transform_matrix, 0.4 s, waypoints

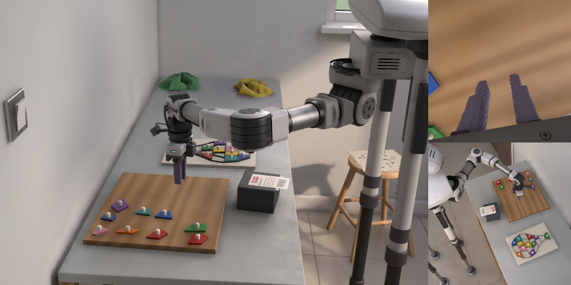R 704 -73 81, 0 0 -100, -26 -97 0, 26. Base. Camera 579 1520 851, 2 -92 -38, -100 -2 2
matrix: 0.965 -0.262 -0.003 0.704 -0.262 -0.965 0.000 -0.073 -0.003 0.000 -1.000 0.081; gripper: 0.026
base: 0.000 0.000 0.000

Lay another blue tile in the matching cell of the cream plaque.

matrix: 0.832 -0.554 -0.004 0.738 -0.554 -0.832 0.004 0.047 -0.005 -0.001 -1.000 0.074
